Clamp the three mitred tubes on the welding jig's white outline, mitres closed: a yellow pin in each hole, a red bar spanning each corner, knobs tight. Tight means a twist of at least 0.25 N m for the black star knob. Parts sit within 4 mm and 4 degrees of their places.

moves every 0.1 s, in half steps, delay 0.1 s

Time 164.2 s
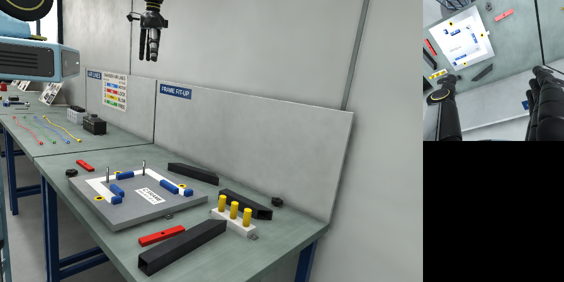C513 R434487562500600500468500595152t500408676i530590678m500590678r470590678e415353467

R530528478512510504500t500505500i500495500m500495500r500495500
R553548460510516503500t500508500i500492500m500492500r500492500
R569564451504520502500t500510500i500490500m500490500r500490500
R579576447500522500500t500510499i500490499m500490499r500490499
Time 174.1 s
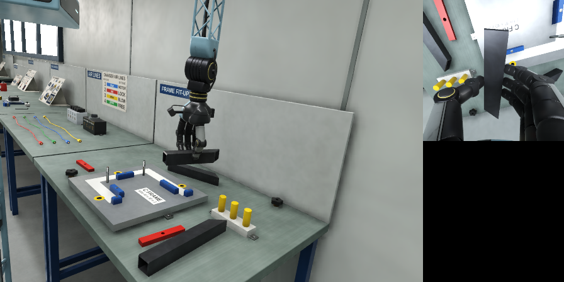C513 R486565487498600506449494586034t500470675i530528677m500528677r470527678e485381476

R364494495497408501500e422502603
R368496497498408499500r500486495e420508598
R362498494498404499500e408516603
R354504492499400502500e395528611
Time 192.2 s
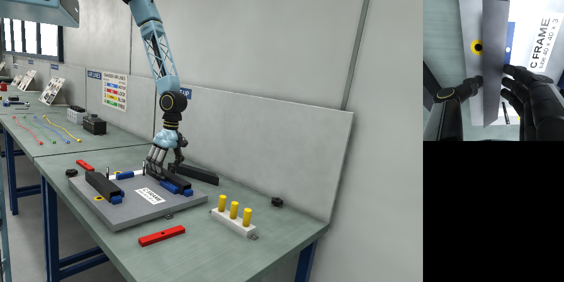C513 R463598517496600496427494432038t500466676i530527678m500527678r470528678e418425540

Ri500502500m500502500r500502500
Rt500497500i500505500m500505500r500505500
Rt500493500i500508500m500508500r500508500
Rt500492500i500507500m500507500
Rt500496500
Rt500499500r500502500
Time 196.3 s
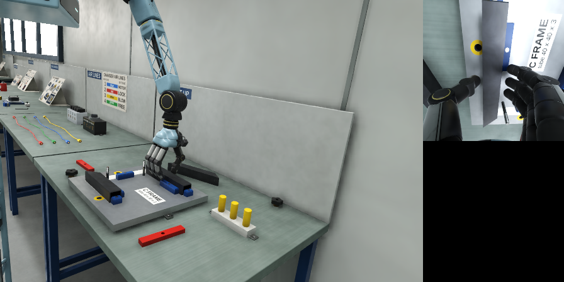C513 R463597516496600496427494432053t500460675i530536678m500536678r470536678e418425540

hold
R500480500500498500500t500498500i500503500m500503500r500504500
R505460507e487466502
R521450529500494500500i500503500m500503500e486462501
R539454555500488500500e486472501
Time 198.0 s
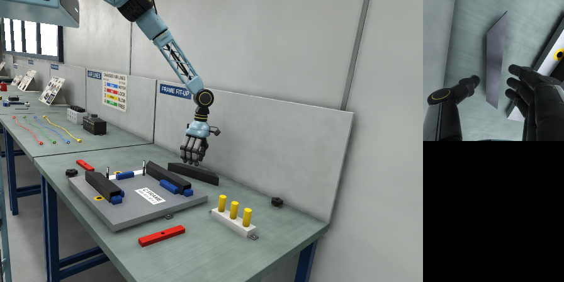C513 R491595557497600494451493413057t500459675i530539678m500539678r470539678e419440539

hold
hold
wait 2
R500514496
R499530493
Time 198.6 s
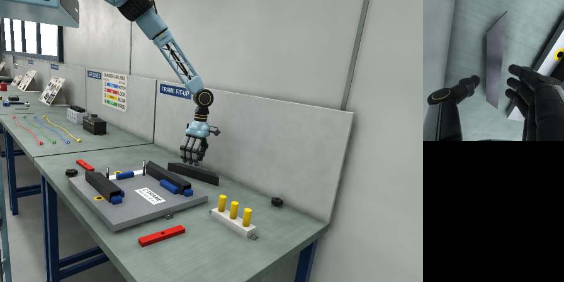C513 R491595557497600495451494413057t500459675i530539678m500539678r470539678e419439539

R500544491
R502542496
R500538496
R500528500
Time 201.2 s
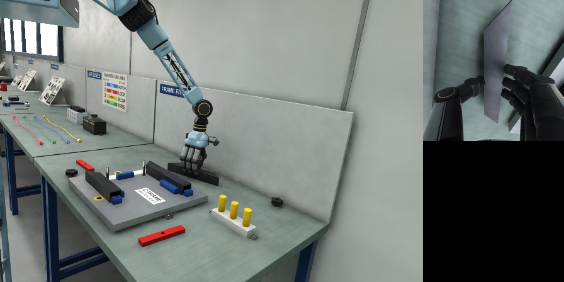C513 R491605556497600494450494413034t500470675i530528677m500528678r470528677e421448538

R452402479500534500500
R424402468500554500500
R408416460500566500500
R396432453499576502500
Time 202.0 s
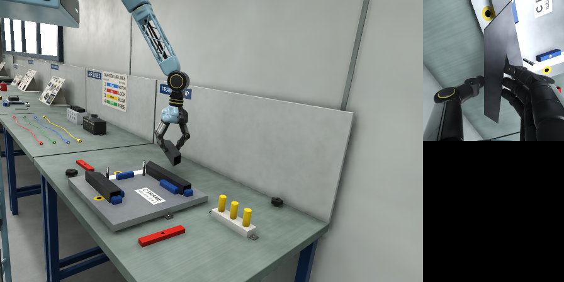C513 R463579544495600499406495465034t500471675i530528677m500528678r470528677e399413543

R381478447499586502500e452448492
R380490445499586502500e456460492
R382500446499584502500e455476494
R390520450499576502500e460500499
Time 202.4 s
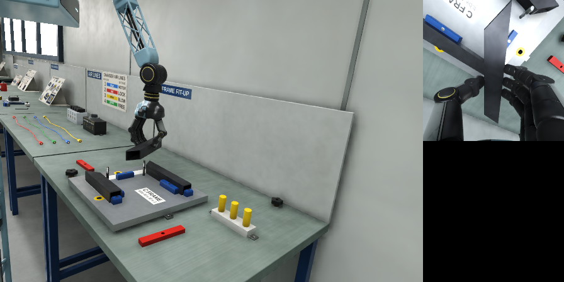C513 R437574533495600503405495532034t500470675i530528677m500528678r470528677e388402542

R407536457498566504500e464524503
R441544471498544504500e474540506
R470540484499522502500e490538506
R489524494e503522504
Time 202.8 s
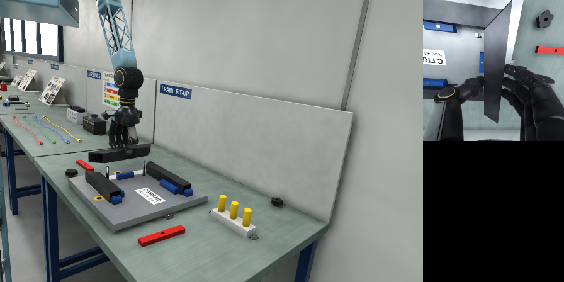C513 R418581525496600504430494571034t500471675i530528677m500528678r470528677e379406543

Re502504501
hold
R501494498
hold
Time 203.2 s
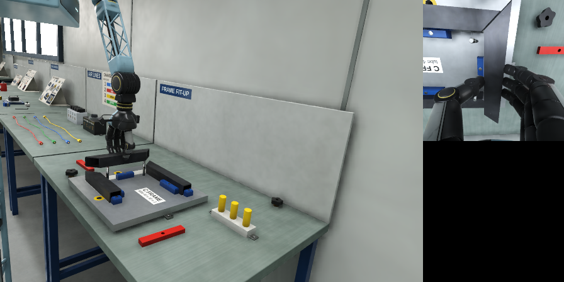C513 R416585524496600504432494573034t500471675i530528678m500528678r470528677e378410543

hold
hold
hold
R500494500501502498500
hold
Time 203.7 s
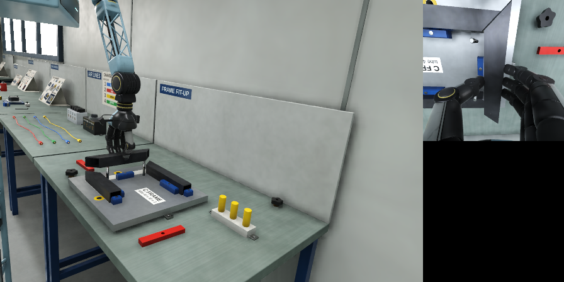C513 R417585524496600504432494573034t500471675i530528678m500528678r470528677e378410543

hold
hold
R499512497
R497532496
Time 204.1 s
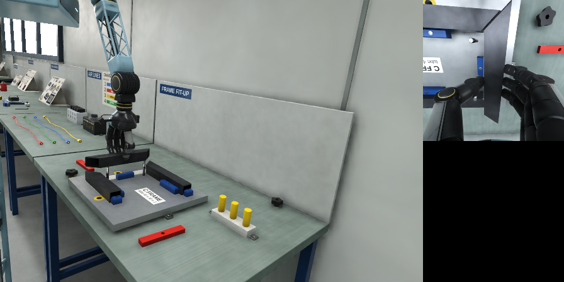C513 R417585524496600504432495573034t500471675i530528678m500528678r470528677e378410543

R496548495
R499548497
R501538498
R503524495
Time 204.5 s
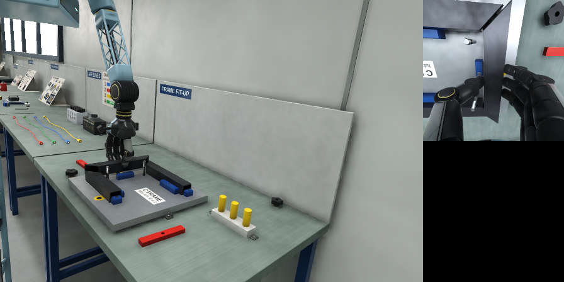C513 R416594524496600504432495573034t500471675i530528678m500528678r470528677e378419544

R506510492
R508502489
R506496492
hold
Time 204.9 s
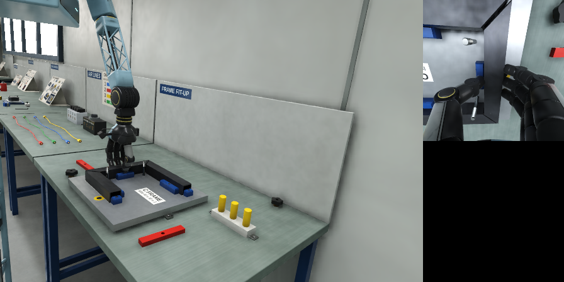C513 R417598523496600504432494573034t500471675i530528678m500528678r470528677e378424544

R503496495
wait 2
R502500496t500513496i500493498m500492498r500493498
R501498498t500499500i500499500m500499500r500499500
Ri500501500m500501500r500501500
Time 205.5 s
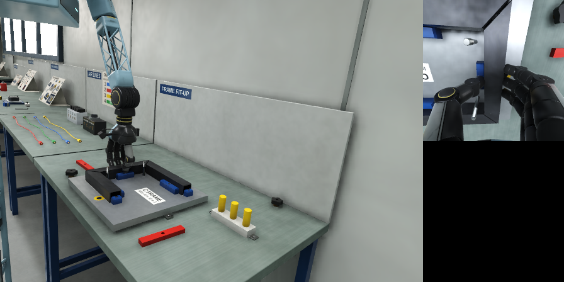C513 R417598523496600504432494573034t500471675i530528678m500528678r470529677e378424544

R501498498t500499500
Ri500501500m500501500r500501500
Rt500499500
Rt500495500i500505500m500505500r500504500
Rt500492500i500507500m500508499r500507500
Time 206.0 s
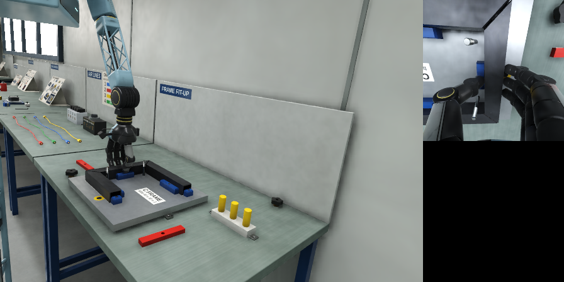C513 R417598523496600504432494573039t500468675i530530678m500531678r470531678e378424544

Rm500506500
Rt500496501i500503500m500503500r500503500
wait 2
Rt500498501i500503501m500502501r500503501
Rt500486504i500524503m500513503r500517503
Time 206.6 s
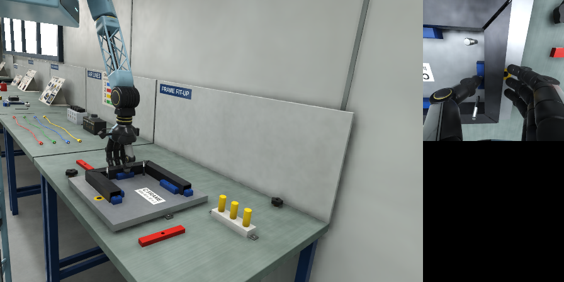C513 R417598523496600504432494573053t500461676i530537678m500537678r470537678e378423544

Rt500467505i500548501m500532504r500550500
Rt500455501i500566490m500543501r500569488
Rt500460497i500565476m500540497r500562481
Rt500475495i500535483m500525495r500535484
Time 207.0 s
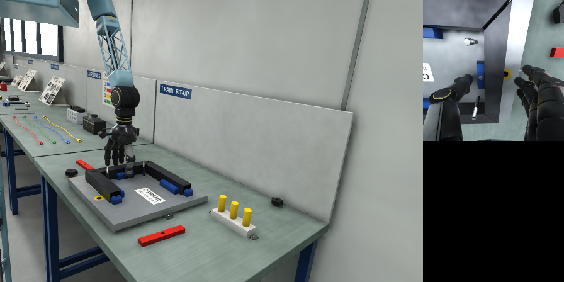C513 R417598523496600504432494573108t500435681i530582680m500566683r470581680e378423544

Rt500486496i500516489r500520486
Rt500492497i500509492r500511492
Rt500496498r500508494
R501492498t500501499m500497500r500504497
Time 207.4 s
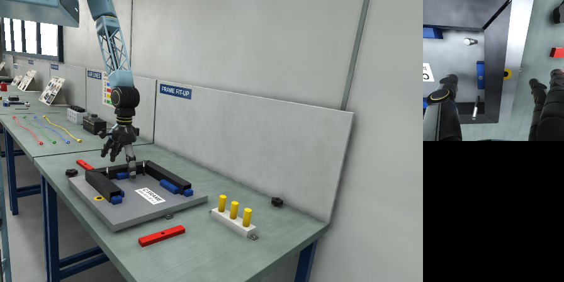C513 R417598523496600504432494573152t500409677i530619661m500590678r470621660e378423544

R502476496500502500500t500506500m500493500
R516460491500510500500t500509500m500491500
R544454478500526500500t500510500m500490500e554460497
R575458461500542500500t500510500m500490500e586464496
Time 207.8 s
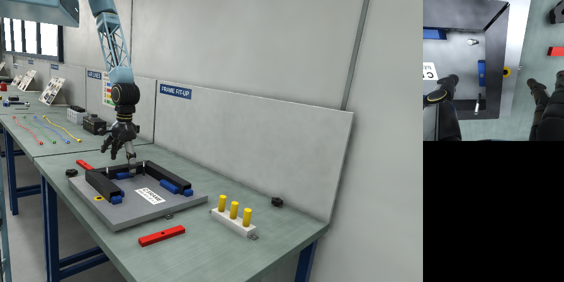C513 R418594522497600505434494575146t500414676i530625657m500584678r470625657e380419544

R597466450500556500500t500508500m500489500e620466492
R610474443500564500500t500507499m500489499e643474484
R613480442500566500500t500506499m500489499e650478474
R612484440499564502500t500506499m500489500e650480465
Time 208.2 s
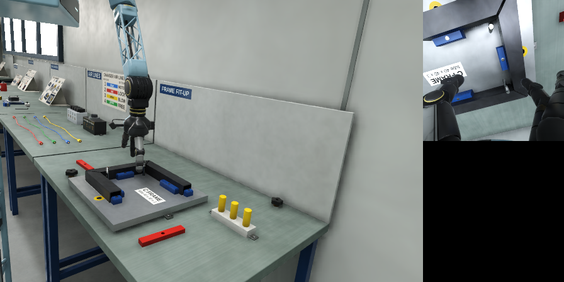C513 R436586513499600506465494594123t500424677i530625656m500570678r470625657e401412542

R610486443500562500500t500507500m500489501
R609490445500562500500t500508500m500489501e617492460
R607494444500562500500t500509500m500488500e581506471
R605494443500562500500t500509500m500489500e560518478
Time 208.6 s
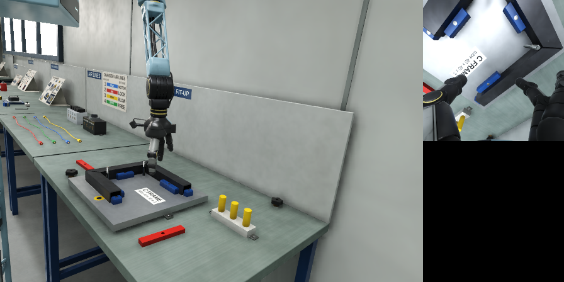C513 R459584501501600506510494599102t500431676i530625656m500557678r470625657e429409535

R606496446501564498500t500509500m500489500e574508467
R606496446501562498500t500509500m500489500e602494446
R607498444500562500500t500509500m500488500e622482425
R604500447500560500500t500509500m500489500
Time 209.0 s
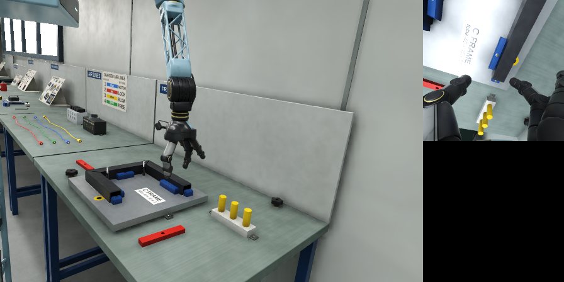C513 R480583490503600505552494585080t500441676i530625656m500544678r470625657e446410527

R600502449500558500500t500509500m500495500
R594502451500556500500t500510500m500496500e606482405
R594502453501554498500t500511500e600488399
R588506454501550498500t500512500e593490395
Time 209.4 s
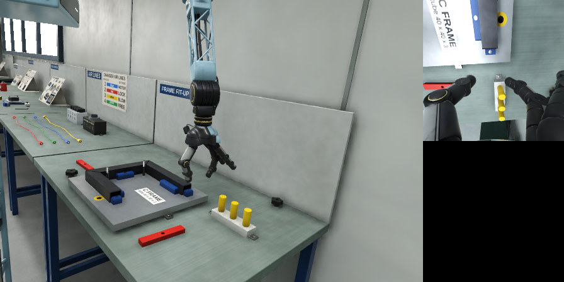C513 R501583479505600503582494557060t500451676i530625656m500535678r470625657e470406508

R581508459500546500500t500504500m500498500e583494397
R563512468500536500500t500507498i500497503m500486496r500498502e558502422
R543510480501524498500t500502500i500500501m500499500r500500499
R520506493501512498500t500505500m500502500
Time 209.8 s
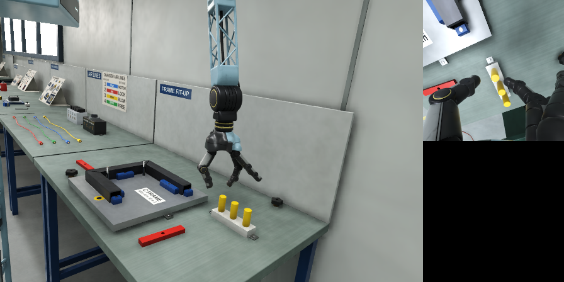C513 R517585471506600501596494528047t500460676i530625657m500530678r470625657e487405488

hold
Rr500503497
Ri500501499r500503497
Rr500503497
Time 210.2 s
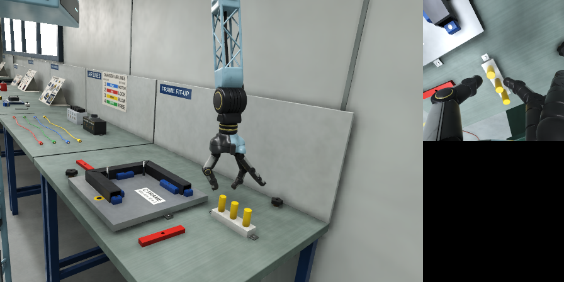C513 R519586470506600501597494523044t500464676i530624658m500532678r470620661e489405485

hold
Rr500503497
R497500501r500503497
Rr500503497
Rr500503497
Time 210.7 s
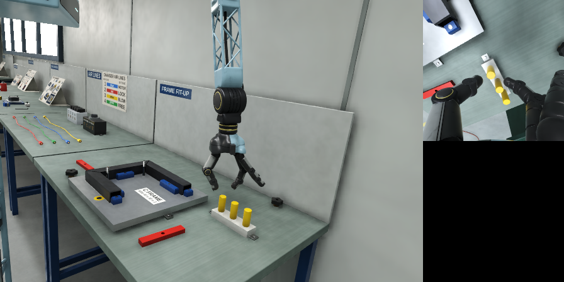C513 R519586470506600501597494523044t500465676i530623658m500532678r470617663e488405486

Rr500504496
hold
Rr500506495
R500500500
hold
Rr500505496
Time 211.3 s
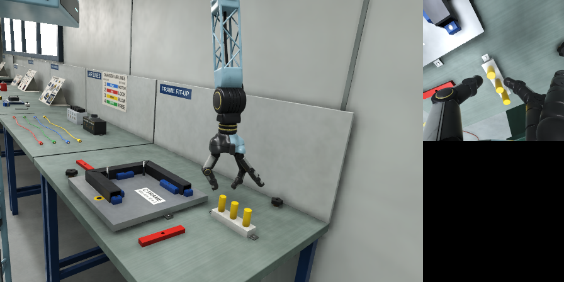C513 R519586470506600501597493523044t500465676i530623658m500532678r470617664e488406486

Rr500505496
Rr500505496
Rr500504496
Rr500503497
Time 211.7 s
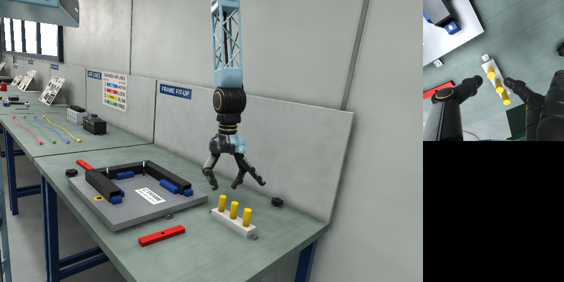C513 R519586470506600501597493523044t500465676i530623658m500532678r470622660e488406486

R501504498
R500518496
R499534493
R499544493
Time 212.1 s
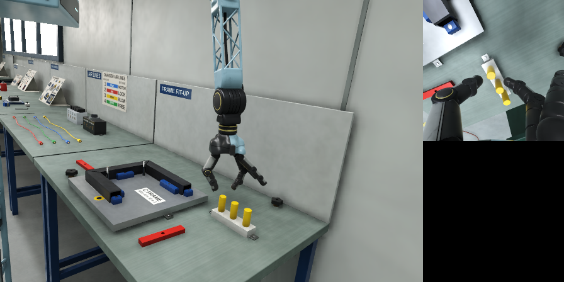C513 R519587470506600501597493523044t500465676i530623658m500532678r470624657e489407486

R500542496
R501536498
R500524500
R500512500
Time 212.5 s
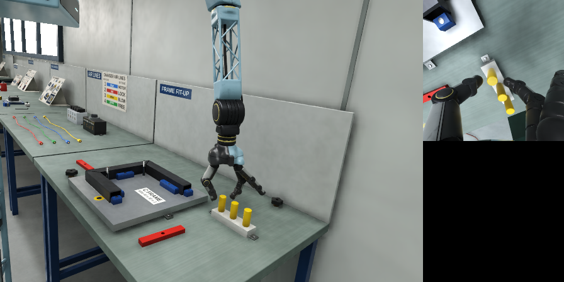C513 R519596469506600501597494523044t500465676i530623658m500532678r470625657e490415486

hold
R500500500
hold
hold
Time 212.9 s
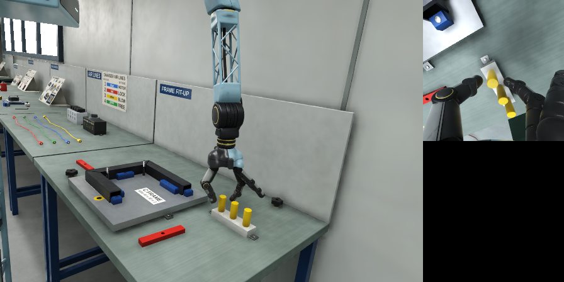C513 R519597469506600501597494523044t500465676i530623658m500532678r470625657e490417486

Rt500504500m500496500
Rt500508500m500493500
Rt500510500m500490500
Rt500512500m500489500
Rt500501500m500498500
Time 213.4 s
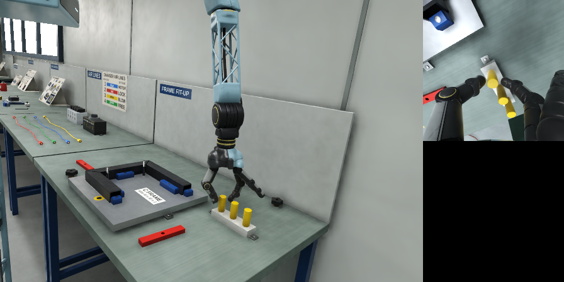C513 R519597469506600501597493523029t500472676i530623658m500525678r470625657e490417486

Rt500507498i500499500m500489497r500497503
Rt500514494i500496503m500478490r500493506
Rt500523490i500493506m500467484
Ri500493505m500470485r500492506
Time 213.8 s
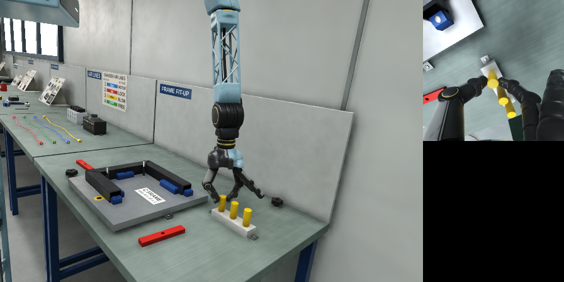C513 R519598469506600501597494523018t500477675i530617663m500518676r470621661e490417486

Rt500523491i500495504m500469485r500492506
Rt500522491i500495503r500492506
Ri500494504r500492505
Rr500492505
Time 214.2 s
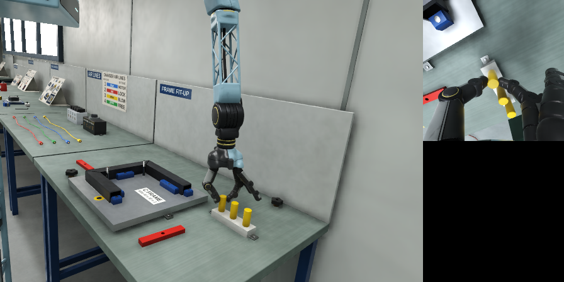C513 R519598469506600501597494523017t500478675i530611668m500518676r470613667e490417486

Ri500494504r500492505
Rr500492505
hold
hold
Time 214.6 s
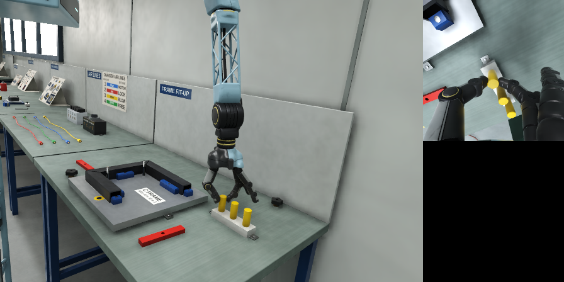C513 R519598469506600501597494523017t500478675i530604673m500518676r470602673e490417486

hold
R501498498
hold
hold
R500498500
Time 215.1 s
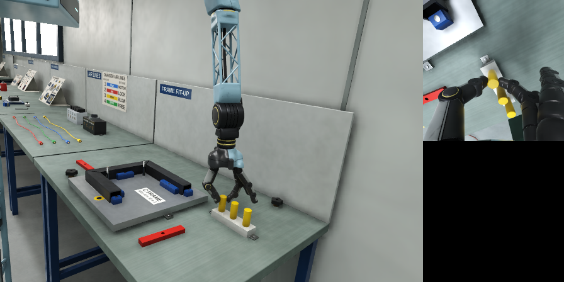C513 R519598469506600501597494523017t500478675i530603673m500518676r470600675e490417486

hold
R500492500
R500474500e500476496
R499456502500502500500e499456493
R494436508500508500500e495438493
R480430521500518500500e488430496
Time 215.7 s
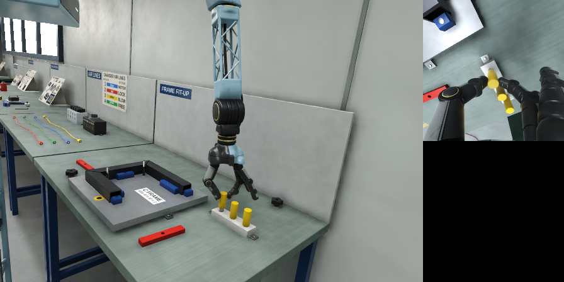C513 R519593469506600501597493522017t500478675i530603673m500518676r470600675e490412486

R458432548500536500500e481426501
R437442571499554502500e477430506
R425456585499566502500e471444516
R421470592500570500500e467460528
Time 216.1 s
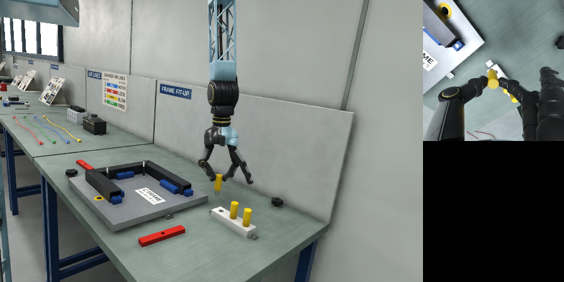C513 R512580477507600500600493499017t500478675i530603673m500518676r470600675e485398487

R417484592500572500500e463478539
R416496593502574501500
R420512589502570501500
R435524574500558500500
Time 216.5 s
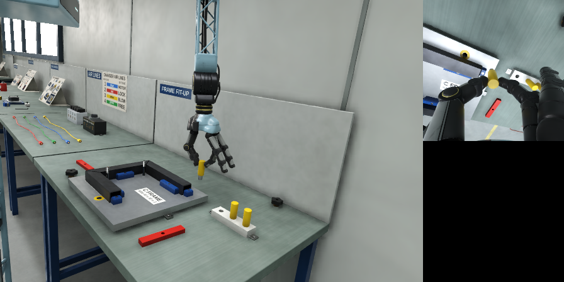C513 R497576495506600497587493451017t500478675i530603673m500518676r470600675e477393496

R458532548499536502500
R481530524502518501500
R496518507502506501500
hold
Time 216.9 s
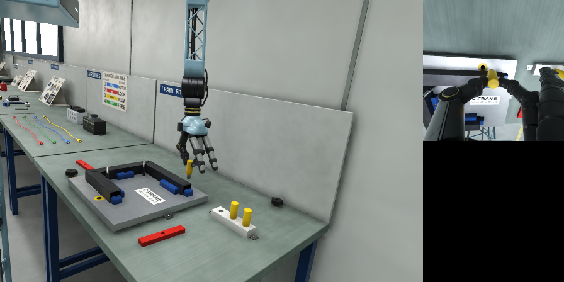C513 R487582507504600495569494428017t500478675i530603673m500518676r470600675e471398505

hold
hold
hold
hold
hold
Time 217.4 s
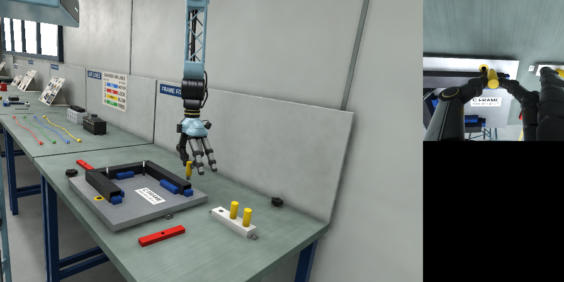C513 R487583507504600496568494427017t500478675i530603673m500518676r470600675e471399505

R501500498
hold
hold
hold
hold
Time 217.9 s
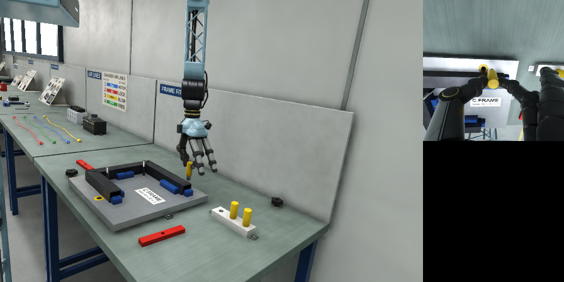C513 R487583507504600496568494427017t500478675i530603673m500518676r470600675e472399505

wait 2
R486502506
R472506514
R465510518
R473514517
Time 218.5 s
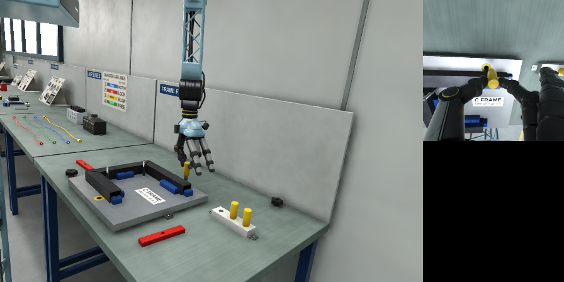C513 R484584508504600496568494427017t500478675i530603673m500518676r470600675e469400507

R485520508
R494524499
R499524497
R500520500
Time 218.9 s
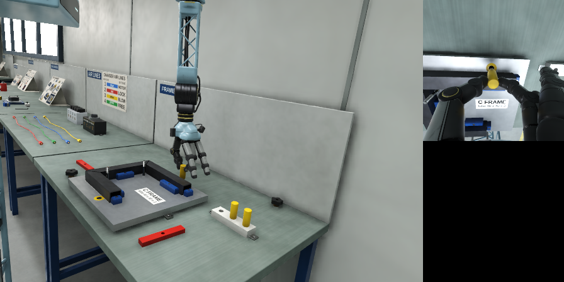C513 R481589510504600496568494427017t500478675i530603673m500518676r470600675e466404511

R500518500
R498518499
hold
hold
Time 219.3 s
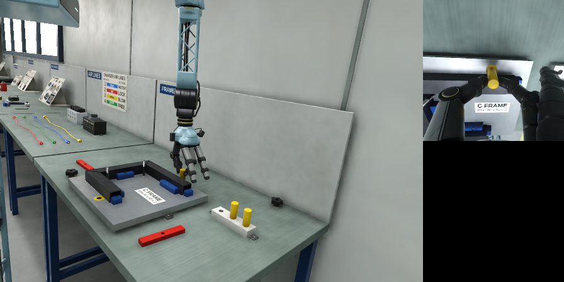C513 R481593510504600496568494427017t500478675i530603673m500518676r470600675e466408512

R500498500
hold
hold
R500506500
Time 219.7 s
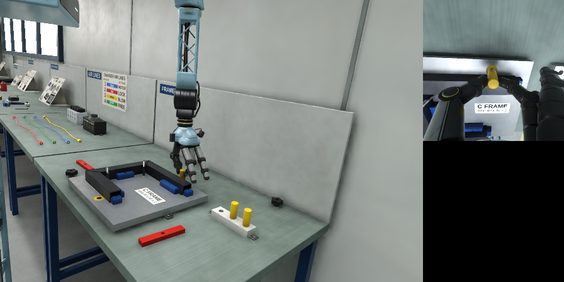C513 R481593510504600496568494427017t500478675i530603673m500518676r470600675e466409513

R499512502
R499514502
R499512502
R500508500
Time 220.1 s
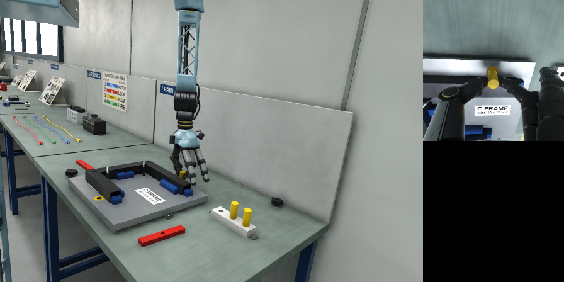C513 R481595510504600496568494427017t500478675i530603673m500518676r470600675e466411513

hold
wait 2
Rt500511496m500483493
R500496500t500499500m500499500
Rm500501500
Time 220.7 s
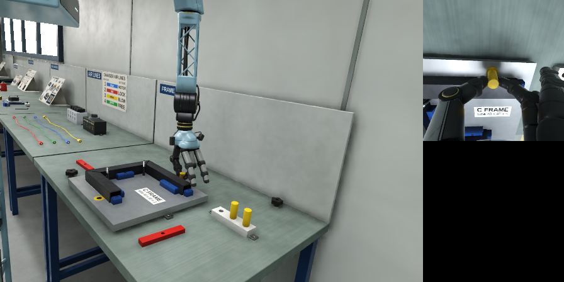C513 R481596510504600496568494427018t500477675i530603673m500518677r470600675e466412513

hold
Rt500500499
Rt500499500m500500499
Rt500495500i500501499m500504500r500502499
Rt500490500i500511493m500511500r500513492
Rt500490501i500516489m500511501r500515491
